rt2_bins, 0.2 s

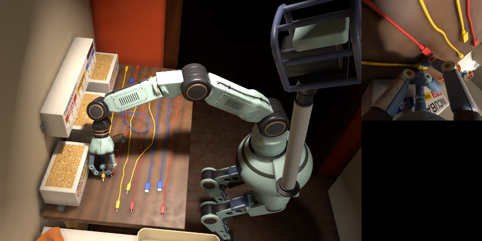R 589 233 11, -8 50 -86, -13 85 51, 17, tips 0 28 103, 10 -1 142, -11 0 142. Base. Camera 345 938 1129, -2 -67 -74, -100 -5 7

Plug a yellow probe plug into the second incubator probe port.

0 128 128 128 128 128 128 219 128 128 128 128 128 128 128 128 128 128 128 128
